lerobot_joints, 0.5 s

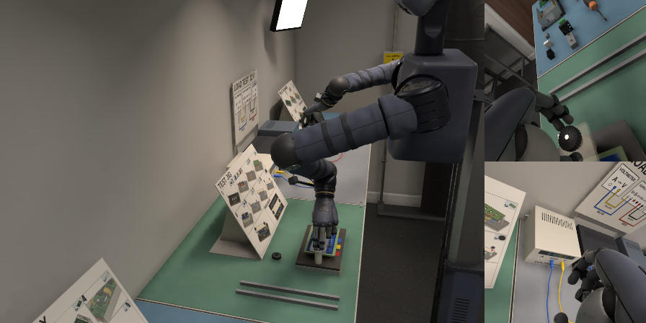R joints 16 83 -28 138 40 -81 83, 410 -360 312, 0 0 -100, 88 -48 0, 24, tips 16 20 106, 16 74 107, 6 43 74, -10 40 66, -21 39 59. L joints 71 9 -123 103 75 -96 -158, 316 103 102, 1 0 -100, 14 -99 0, 36, tips 15 -22 124, 24 -73 126, 6 -72 126, -10 -42 59, -22 -40 54. Torso joints 930. Base. Camera 170 1248 822, 30 -88 -36, -95 -30 -5
{"right_j1.pos": 15.8, "right_j2.pos": 82.7, "right_j3.pos": -27.8, "right_j4.pos": 138.0, "right_j5.pos": 39.5, "right_j6.pos": -81.5, "right_j7.pos": 83.2, "right_grip.pos": 25, "right_thumb_x.pos": 16.0, "right_thumb_y.pos": 19.8, "right_thumb_z.pos": 106.1, "right_index_x.pos": 16.4, "right_index_y.pos": 73.7, "right_index_z.pos": 107.5, "right_middle_x.pos": 6.1, "right_middle_y.pos": 43.3, "right_middle_z.pos": 74.2, "right_ring_x.pos": -9.8, "right_ring_y.pos": 40.1, "right_ring_z.pos": 66.0, "right_little_x.pos": -21.1, "right_little_y.pos": 39.5, "right_little_z.pos": 59.1, "left_j1.pos": 71.1, "left_j2.pos": 8.9, "left_j3.pos": -123.2, "left_j4.pos": 102.9, "left_j5.pos": 74.7, "left_j6.pos": -95.7, "left_j7.pos": -157.7, "left_grip.pos": 38, "left_thumb_x.pos": 14.8, "left_thumb_y.pos": -21.8, "left_thumb_z.pos": 124.5, "left_index_x.pos": 23.5, "left_index_y.pos": -73.2, "left_index_z.pos": 126.1, "left_middle_x.pos": 5.7, "left_middle_y.pos": -72.5, "left_middle_z.pos": 125.6, "left_ring_x.pos": -10.4, "left_ring_y.pos": -41.7, "left_ring_z.pos": 59.3, "left_little_x.pos": -22.0, "left_little_y.pos": -40.3, "left_little_z.pos": 54.0, "t1.pos": 930.0, "forward.pos": 0.0, "left.pos": 0.0, "turn_left.pos": 0.0}

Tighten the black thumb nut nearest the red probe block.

{"right_j1.pos": 15.8, "right_j2.pos": 82.6, "right_j3.pos": -27.8, "right_j4.pos": 138.0, "right_j5.pos": 39.6, "right_j6.pos": -81.6, "right_j7.pos": 83.2, "right_grip.pos": 25, "right_thumb_x.pos": 16.0, "right_thumb_y.pos": 19.9, "right_thumb_z.pos": 106.1, "right_index_x.pos": 16.2, "right_index_y.pos": 73.6, "right_index_z.pos": 107.5, "right_middle_x.pos": 6.1, "right_middle_y.pos": 43.3, "right_middle_z.pos": 73.6, "right_ring_x.pos": -9.9, "right_ring_y.pos": 40.1, "right_ring_z.pos": 65.7, "right_little_x.pos": -21.2, "right_little_y.pos": 39.6, "right_little_z.pos": 58.7, "left_j1.pos": 64.9, "left_j2.pos": 21.8, "left_j3.pos": -108.1, "left_j4.pos": 94.0, "left_j5.pos": 94.5, "left_j6.pos": -86.7, "left_j7.pos": -126.0, "left_grip.pos": 38, "left_thumb_x.pos": 15.0, "left_thumb_y.pos": -22.4, "left_thumb_z.pos": 124.5, "left_index_x.pos": 23.9, "left_index_y.pos": -72.6, "left_index_z.pos": 125.1, "left_middle_x.pos": 5.7, "left_middle_y.pos": -72.6, "left_middle_z.pos": 125.5, "left_ring_x.pos": -10.4, "left_ring_y.pos": -40.8, "left_ring_z.pos": 64.6, "left_little_x.pos": -21.8, "left_little_y.pos": -39.8, "left_little_z.pos": 57.9, "t1.pos": 929.7, "forward.pos": -0.2, "left.pos": 0.1, "turn_left.pos": 0.0}
